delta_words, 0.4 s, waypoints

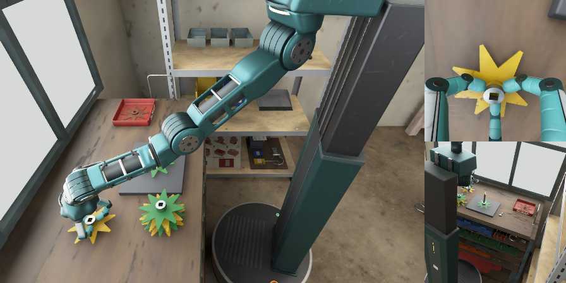R -373 694 380, 0 100 0, 94 0 -35, 28, tips 0 -25 136, 19 11 136, -18 10 135. Base. Camera 1518, 0 67 74, 100 0 0

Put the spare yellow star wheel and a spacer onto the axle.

R left 1 up 18 close 15t500509494i485491490m513492491 B500500500
